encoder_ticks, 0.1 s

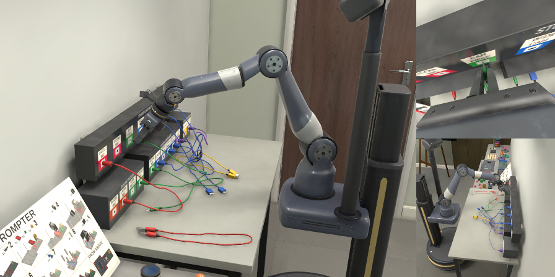R joints -19 37 66 -15 44 26, 677 176 198, 57 1 -82, 2 -100 0, 10. Torso joints 422. Base. Camera 92 1609 758, 21 -92 -34, -97 -24 3
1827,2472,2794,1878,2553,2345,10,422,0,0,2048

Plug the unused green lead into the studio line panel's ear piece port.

1830,2488,2769,1882,2561,2337,0,422,0,0,2048
